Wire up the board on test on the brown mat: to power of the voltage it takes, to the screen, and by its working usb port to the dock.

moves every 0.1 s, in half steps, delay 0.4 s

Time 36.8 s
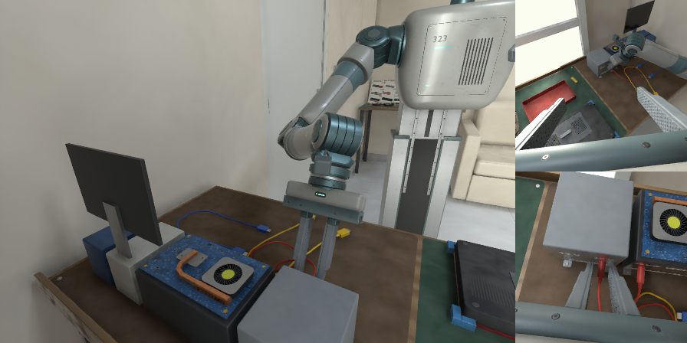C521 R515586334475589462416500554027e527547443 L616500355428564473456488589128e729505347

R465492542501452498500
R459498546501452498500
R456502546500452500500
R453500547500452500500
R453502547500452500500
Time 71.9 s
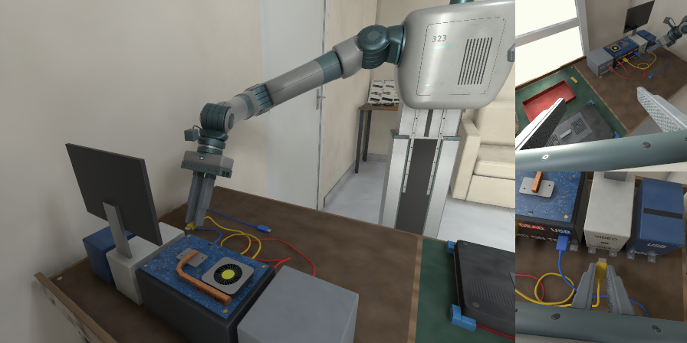C521 R454585384475588460416500554019e497521493 L616500355428564473456488589128e729505347

hold
hold
hold
hold
hold
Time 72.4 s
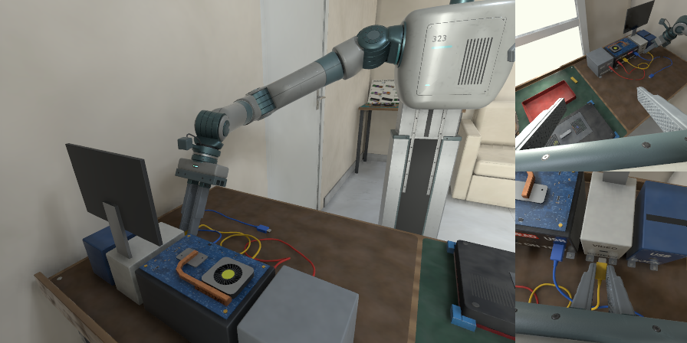C521 R452587380474588460416500554019e499525487 L616500355428564473456488589128e729505347

R502494501
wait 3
R499498497
R496498491
R493498487
R493496487
R494496490
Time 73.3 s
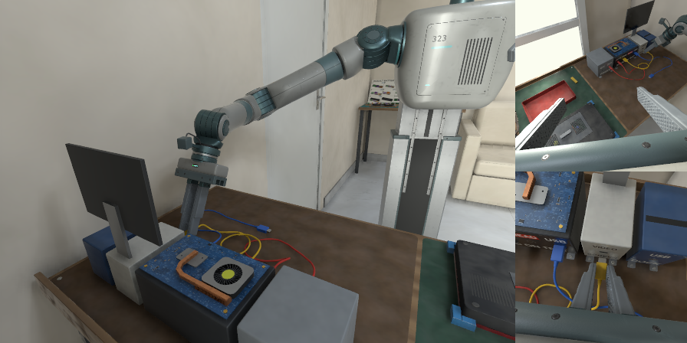C521 R451587380474588460416500554019e499525487 L616500355428564473456488589128e729505347

R494496490
R492496489
R493496484
R488496480
R487496474
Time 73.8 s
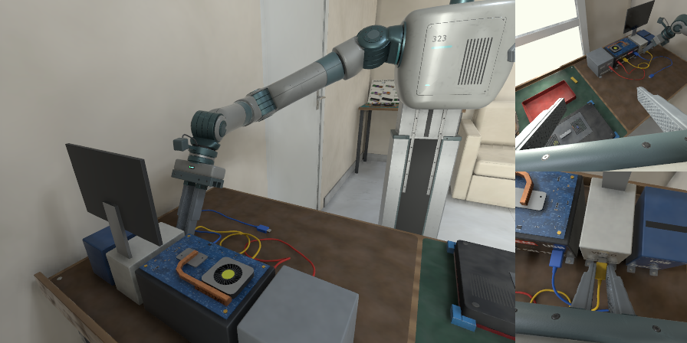C521 R450587377474588460416500554019e499525484 L616500355428564473456488589128e729505347

R488496477
hold
hold
hold
R493496492
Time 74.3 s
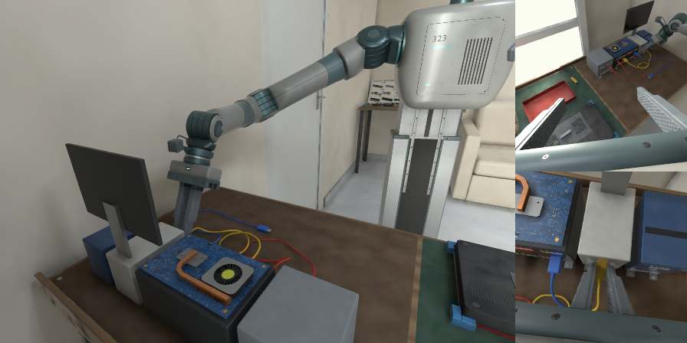C521 R448587375475589462416500554019e500525479 L616500356428564473456488589128e729505347

R498496499
R502498501
R503496502
R503496502
hold
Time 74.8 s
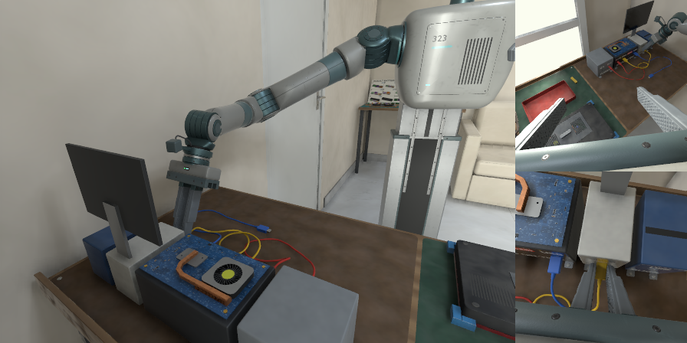C521 R448587375476589462416500554019e500525478 L617500356428564473456488589128e729505347

hold
R504496500500500500515
hold
hold
hold
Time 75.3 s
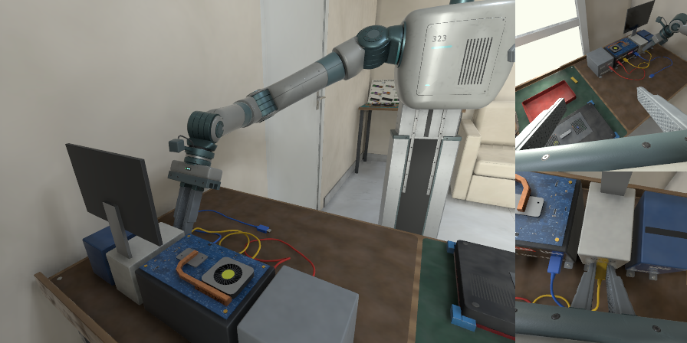C521 R448587375474588460416500554019e500525481 L616500355428564473456488589128e729505347

R503496502
R505484507
R509470512500498500500
R514456519500486500500
R521452523500474500503
R529456525500462500500
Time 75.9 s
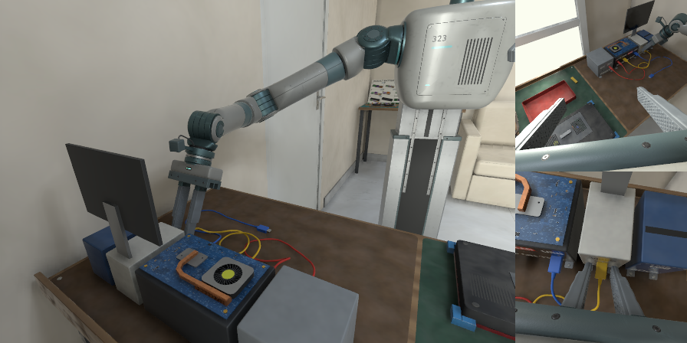C521 R449587376474588460416500554034e500525481 L616500355428564473456488589128e729505347

R540466527500456500500
R545478525500454500500
R546488523500452500500
R552496522501452498500
R556500522501452498500
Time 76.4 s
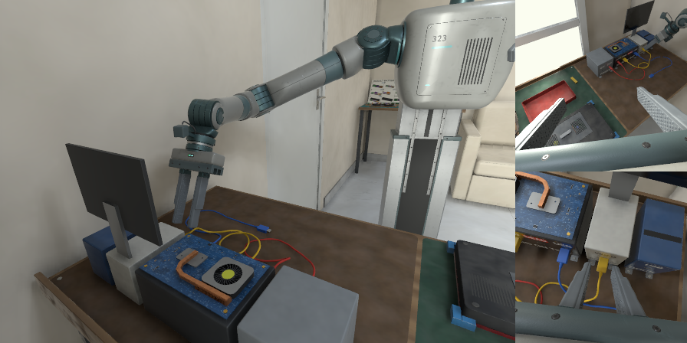C521 R452580379479588458410500544037e498521487 L616500355428564473456488589128e729505347

R558500523501452498500
R559502526500452500500
R559502526500452500500
R561502527500452500500
R559500526500452500500
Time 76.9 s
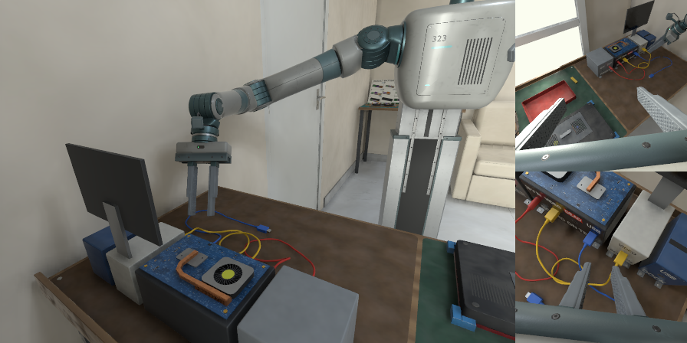C521 R462578384495588454401500510037e496518495 L616500355428564473456488589128e729505347

R559502526500452500500e499496506
R559506526501452498500e500498500
R556506527501452498500
R553510525500452500500
R550514525500452500500
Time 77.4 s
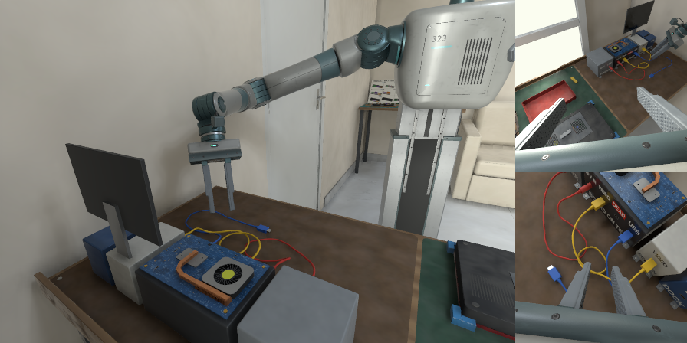C521 R474578389511588455403500475037e496516500 L616500355428564473456488589128e729505347

R548520524500452500500
R546524523500454500500
R543530522500454500500
R538532519502456501500
R528526516502466501500
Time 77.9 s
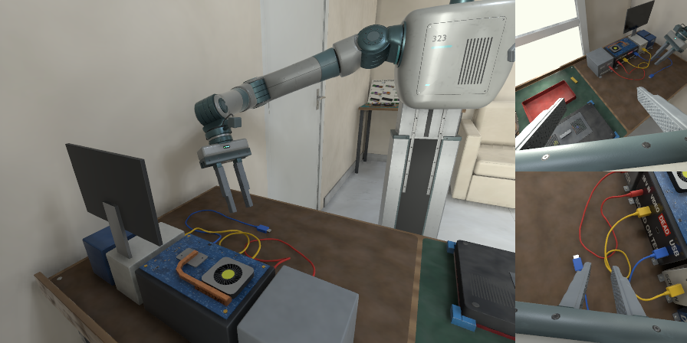C521 R485581394527589462418500442037e496516500 L616500355428564473456488589128e729505347

R519518511500476500500
R511510509500488500500
R506504506500494500500
hold
hold
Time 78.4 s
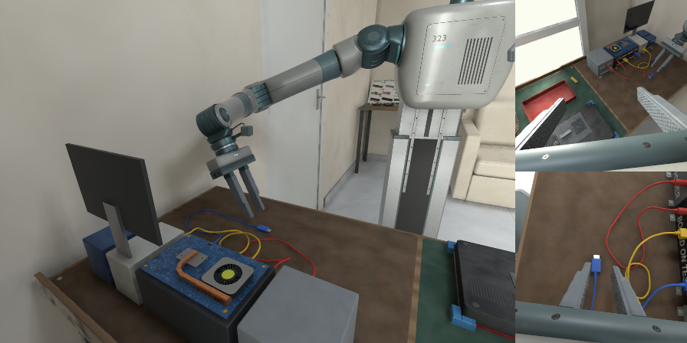C521 R493587399537589473441500419037e497520497 L616500355428564473456488589128e729505347

hold
R505504498
R508514498
R514530496
R515540494500502500500
R515540494
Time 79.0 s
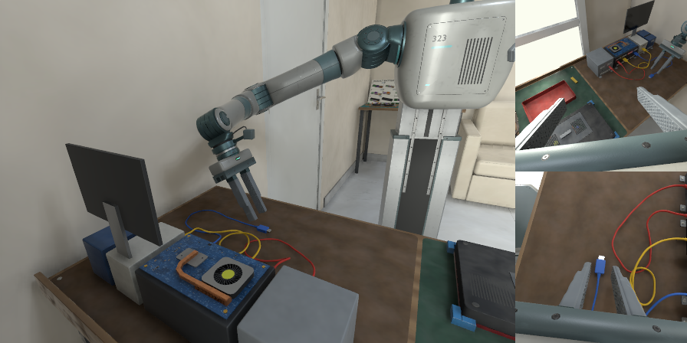C521 R494589399539589475446500416037e497521496 L616500355428564473456488589128e729505347

R512530495
R508516498
hold
R503500502
R503498502500500500463
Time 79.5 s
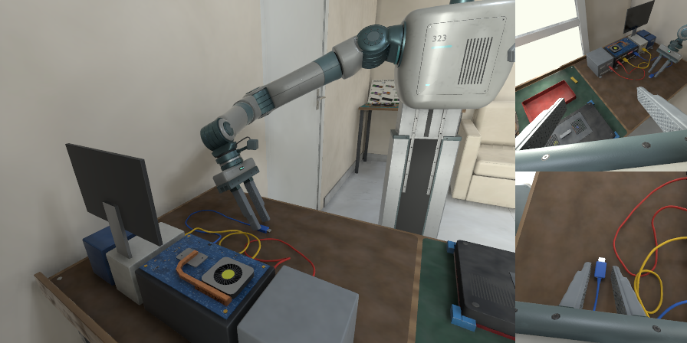C521 R497596398539589475446500416037e499524495 L616500355428564473456488589128e729505347

hold
hold
hold
R502498501
hold
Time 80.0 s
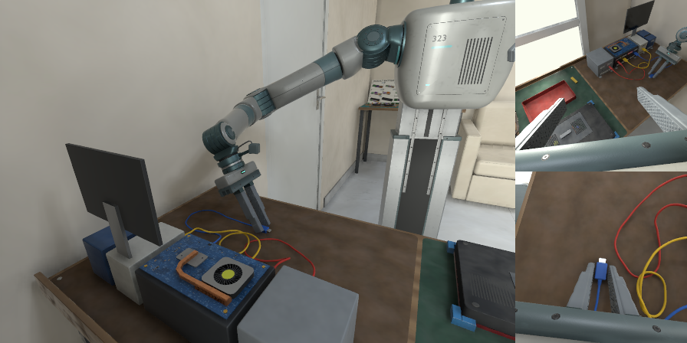C521 R497598398539589475446500416019e499525495 L616500355428564473456488589128e729505347

hold
R500484500499502502500
R497472501499506502500
R491454500500518500500
R482444499500532500500
R473438499500542500500
R468440500500546500500
R461446501498548499500
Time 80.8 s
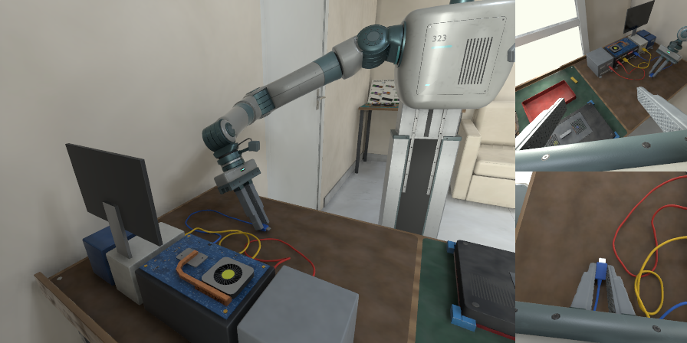C521 R497595398538589474444500417019e499525495 L616500355428564473456488589128e729505347

R453454502498550499500
R447466500498550499500
R442474502500548500500
R434484504500548500500
R429490504500548500500
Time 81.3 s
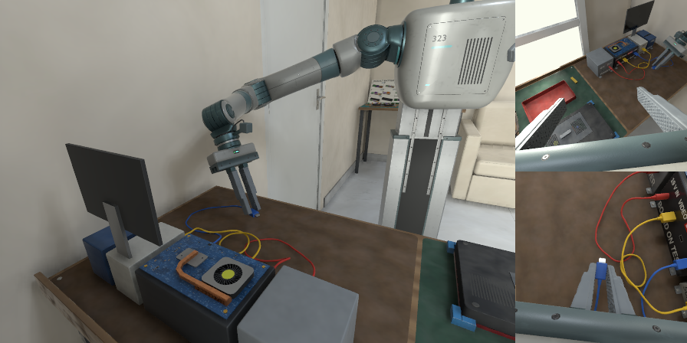C521 R490584398528589464421500439019e496517503 L616500355428564473456488589128e729505347

R426494505499550502500e496484507
R425494507499550502500
R424494508499550502500
R425494507500548500500
R425494507500548500500
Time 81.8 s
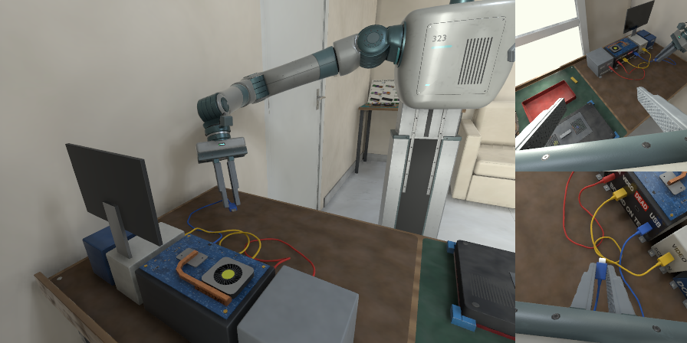C521 R476580398514588456404501471019e495512508 L616500355428564473456488589128e729505347

R425494507499548502500
R427494508499550502500
R426494509499550502500
R428494510500550500500
R430496507499548502500
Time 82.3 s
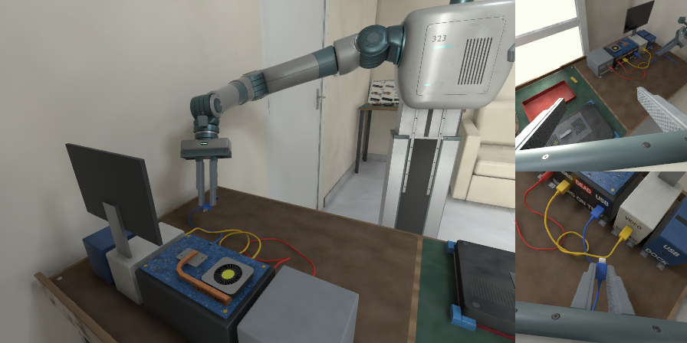C521 R459579399497589454400501507019e495509508 L616500355428564473456488589128e729505347

R435504503499542502500
R438514496501536503500
R449530481502524501500
R458542465
R468538459
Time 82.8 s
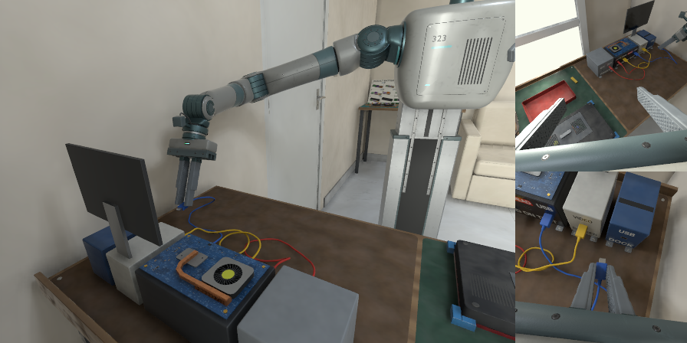C521 R443579400481588457410501543019e495511506 L616500355428564473456488589128e729505347

R477524462499500502500
R488508477
hold
hold
hold
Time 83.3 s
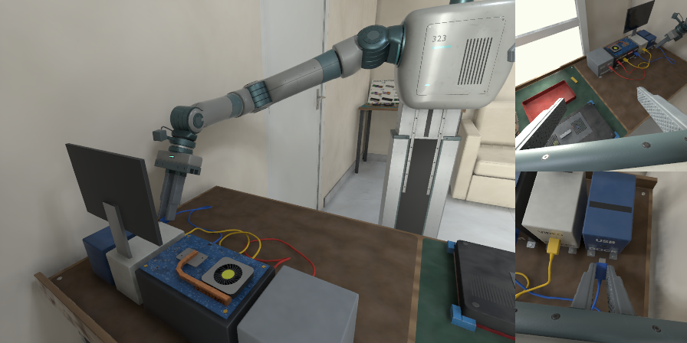C521 R433586395475589461416501554019e496519494 L616500355428564473456488589128e729505347

hold
hold
R497496496
R495496493
R492496489
R493496487
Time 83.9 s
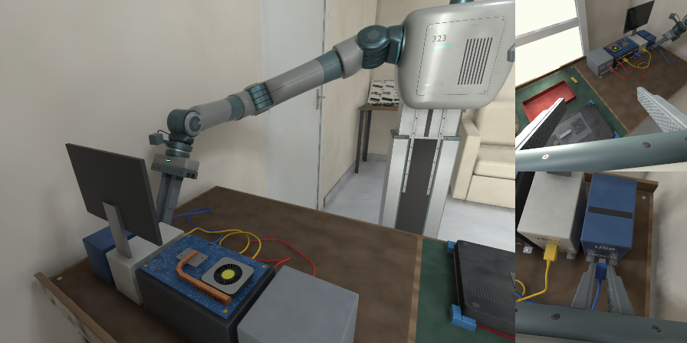C521 R432587393475588460416500554019e497520489 L616500355428564473456488589128e729505347

R494496490
R497496489
R495496488
R493496484
R487496479
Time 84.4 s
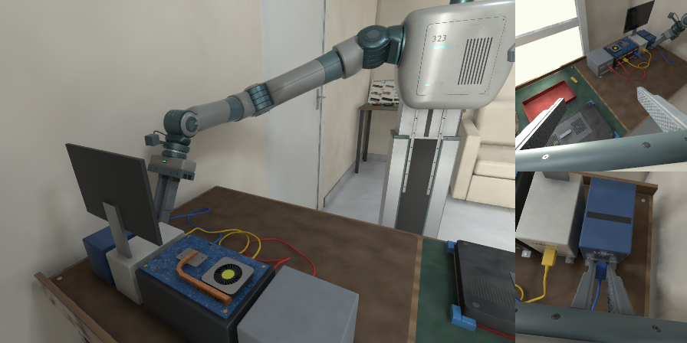C521 R430587390475588460416500554019e497521486 L616500355428564473456488589128e729505347

R483496472
R485498473
R487498479
hold
hold
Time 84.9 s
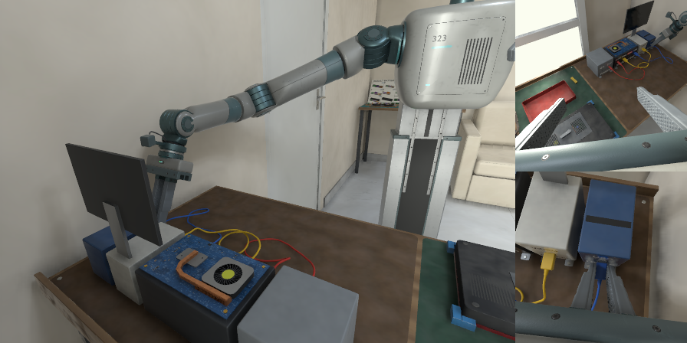C521 R429587389476589462416501554019e498521482 L616500356428564473456488589128e729505347

hold
R494498490
R499498497
R502498501
R503498502
hold
